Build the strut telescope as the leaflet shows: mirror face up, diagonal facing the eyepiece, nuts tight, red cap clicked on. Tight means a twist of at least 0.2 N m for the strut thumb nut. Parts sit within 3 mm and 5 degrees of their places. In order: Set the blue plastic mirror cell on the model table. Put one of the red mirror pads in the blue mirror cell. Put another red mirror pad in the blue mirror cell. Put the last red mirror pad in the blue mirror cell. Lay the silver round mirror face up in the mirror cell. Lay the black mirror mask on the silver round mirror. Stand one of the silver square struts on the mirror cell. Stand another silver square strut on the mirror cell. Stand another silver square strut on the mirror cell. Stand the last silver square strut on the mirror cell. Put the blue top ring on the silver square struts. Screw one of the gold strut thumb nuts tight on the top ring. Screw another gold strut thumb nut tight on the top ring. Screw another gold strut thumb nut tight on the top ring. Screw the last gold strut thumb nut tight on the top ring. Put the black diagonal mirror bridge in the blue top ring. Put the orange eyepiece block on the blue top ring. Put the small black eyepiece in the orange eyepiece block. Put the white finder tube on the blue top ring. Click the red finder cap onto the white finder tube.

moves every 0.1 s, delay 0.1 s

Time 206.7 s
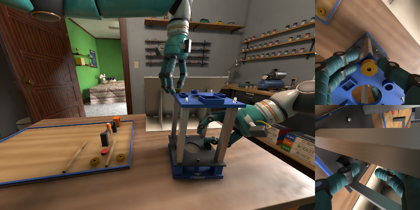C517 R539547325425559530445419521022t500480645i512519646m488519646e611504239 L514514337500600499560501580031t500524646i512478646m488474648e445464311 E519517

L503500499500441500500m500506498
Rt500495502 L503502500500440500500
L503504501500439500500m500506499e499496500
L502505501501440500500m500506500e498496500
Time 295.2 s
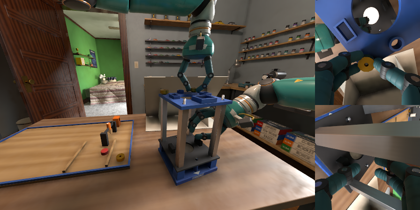C517 R531546327419558504442418503022t500480645i512519646m488519646e593503251 L530513338500600499406501533016t500517645i512486646m488482646e462461307 E519517

Lt500477489i500517493m500520492
Rt500493503 Lt500476488i500517492
L500500501500504500500i500518492m500521491
L500500501500522500500t500475487
L501500501500541500500i500519492m500522491
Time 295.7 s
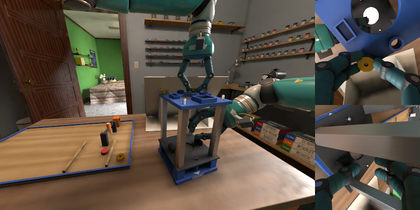C517 R531546327419558504442418503021t500481645i512519646m488519646e593503251 L529513338500600499406501535015t500516645i512486646m488482646e462461307 E519517

Rt500492502 L501500501500550500500t500474486i500519491
L501500501500552501500i500520491m500523490
L501500501500552501500t500472485i500521490m500524489
L502500501500552500500t500471484i500523489m500526488
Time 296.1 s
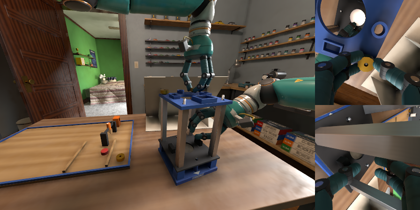C517 R531546327419558504442419503021t500481646i512519646m488519646e593503251 L530513338500600499449501586015t500516645i512486646m488482646e463461307 E519517

L502500501500552500500
L501500501500553500500
L501500500500552500500
L501500500500551500500
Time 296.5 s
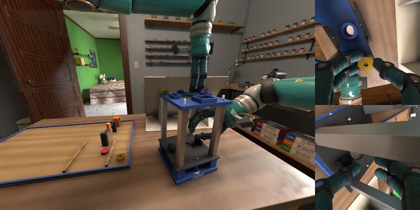C517 R531546327419558504442419503021t500481646i512519646m488519646e593503251 L530513339500600499525501597015t500516645i512486646m488483646e463461307 E519517

L502500500500552500500
L502500500500552500500
L501500500500552500500
Rt500491501 L501500499500552499500
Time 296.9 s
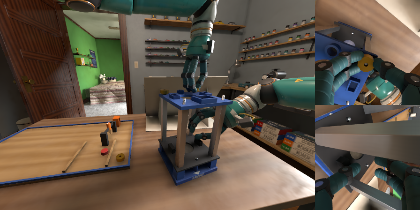C517 R531546326419558504442419503021t500481646i512519646m488519646e593503251 L531513339499600499586501552015t500516645i512486646m488483646e464461306 E519517

L501500499500553499500
L500500500500545500500
L500500500500510500500
Rt500492502 L501499500500473500500
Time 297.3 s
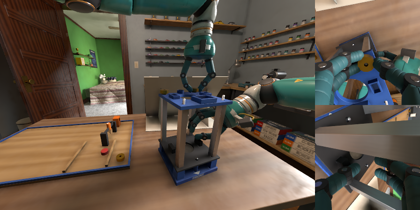C517 R531546326419558504442418503022t500480645i512519646m488519646e593503251 L531513338500600499598500480015t500516645i512486646m488483646e464462307 E519517

L500499501500455500500
L500500501500454500500
L500502501500471500500
L500503501500494500500
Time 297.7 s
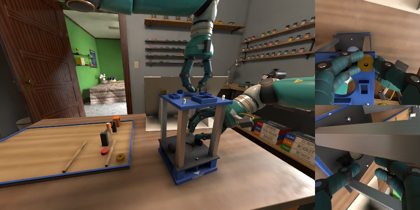C517 R531546326419558504442418503022t500480645i512519646m488519646e593503251 L531513338500600499595500532015t500516645i512486646m488483646e464461307 E519517

L500503500500523500500
Rt500492503 L501503499500547500500
L501503499500557500500
L500503499500560500500
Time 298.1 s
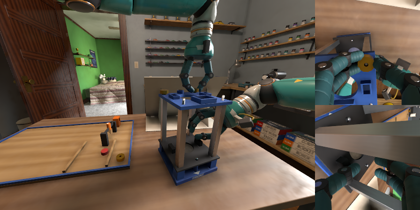C517 R531546327419558504442418503022t500480645i512519646m488519646e593503251 L531513338500600500600500507015t500516645i512486646m488483646e464462307 E519517

L500503499500560500500
Rt500492502 L500503499500560500500
L499502499500558500500
L499502499500555500500
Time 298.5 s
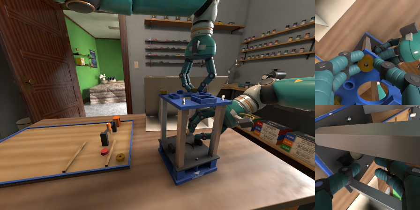C517 R531546327419558504442418503021t500481645i512519646m488519646e593503251 L531513338500600500570500428015t500516645i512486646m488483646e464462307 E519517

L499501499500554500500
L498501499500552500500
L498501499500548500500
L498501500500541501500
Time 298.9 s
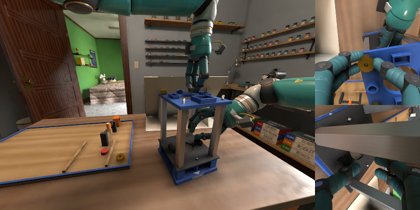C517 R531546326419558504442418503021t500481645i512519646m488519646e593503251 L531513338501600500498500400015t500516645i512486646m488483646e462462307 E519517

L498501501500526501500t500473486i500513494m500529486
hold
Lm500529487
hold
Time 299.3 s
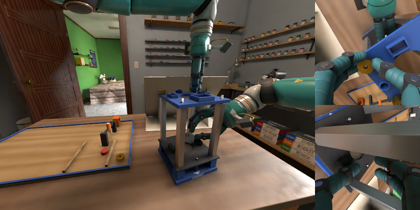C517 R531546327419558504442418503021t500481645i512519646m488519646e592503251 L530513338500600500463500407012t500515644i512491644m488480647e462462307 E519517

Lt500479490i500511495m500523490
Lt500493497i500504498m500508497
Lt500501500i500499500m500499500
L499502500t500503500i500498500m500498500
Lt500504500i500498500m500497500
Lt500504500i500497500m500497500
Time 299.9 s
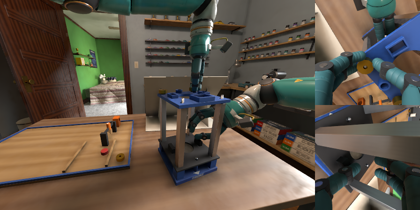C517 R531546327419558504442418503021t500481645i512519646m488519646e593503251 L530513337500600500462500408016t500516644i512489645m488478647e462462307 E519517

Lt500507501i500490501m500496499
Lt500508501i500487501
Lt500508502i500487502m500499500
Lt500506501i500492501m500502500
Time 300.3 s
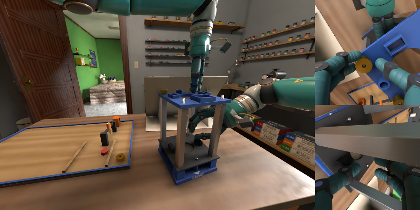C517 R531546327419558504442418503021t500481645i512519646m488519646e593503251 L530513337500600500461500408028t500523645i512480645m488474647e462462307 E519517

Li500499501m500503500
L501499500t500504501i500502500
L501498500i500503500
Lt500499501
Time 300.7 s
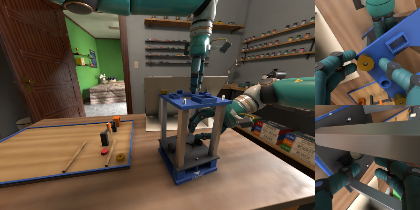C517 R531546327419558504442418503021t500481645i512519646m488519646e593503251 L530513337500600499461500408035t500528645i512475647m488476647e462462307 E519517

Lt500497500
Lt500496499
Rt500491501
hold
